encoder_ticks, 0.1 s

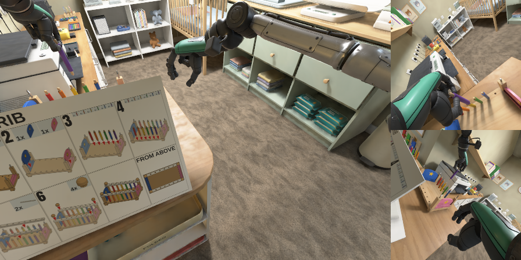R joints 103 6 -87 55 118 -45 -36, 625 158 194, 8 28 -96, 27 92 30, 34, tips 15 22 124, 24 71 125, 6 71 125, -10 40 66, -21 39 60. L joints -29 131 25 64 105 -53 37, 637 538 254, 1 1 -100, -83 -56 -2, 2, tips 18 -34 106, 19 -58 108, 7 -44 63, -10 -43 56, -22 -42 51. Torso joints 190. Base. Head 11 34. Camera 170 18 457, 69 16 -71, 19 -98 -4
3214,2121,1056,2678,3392,1531,1641,34,15,22,124,24,71,125,6,71,125,-10,40,66,-21,39,60,1717,3534,2329,2771,3242,1449,2467,2,18,-34,106,19,-58,108,7,-44,63,-10,-43,56,-22,-42,51,190,0,0,2048,2178,2439

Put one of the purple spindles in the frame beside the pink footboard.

3214,2121,1056,2677,3392,1530,1640,34,15,22,124,24,71,125,6,71,125,-10,40,66,-21,39,60,1615,3592,2408,2682,3305,1470,2375,0,18,-37,104,20,-52,105,7,-44,63,-10,-42,57,-22,-42,51,190,0,0,2048,2177,2439
